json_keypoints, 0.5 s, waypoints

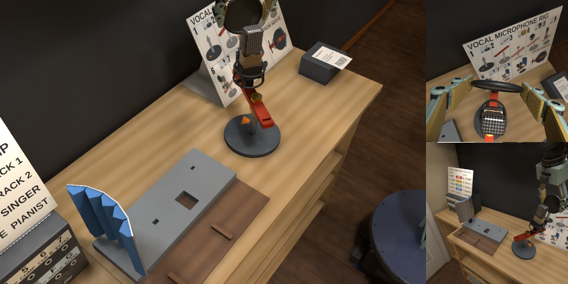R 832 67 1152, 23 -35 -91, -84 -55 0, 112. Base. Camera 639 995 1711, 19 -64 -75, -96 -29 0
{"arm": {"points": [803.5, 109.4, 1260.7, 886.6, 103.3, 1152.1, 776.6, 30.8, 1151.9]}, "base": [0.0, 0.0, 0.000]}

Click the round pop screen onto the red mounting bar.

{"arm": {"points": [802.8, 110.4, 1254.5, 881.8, 102.4, 1145.8, 780.4, 34.5, 1145.6]}, "base": [0.1, 0.1, 0.000]}
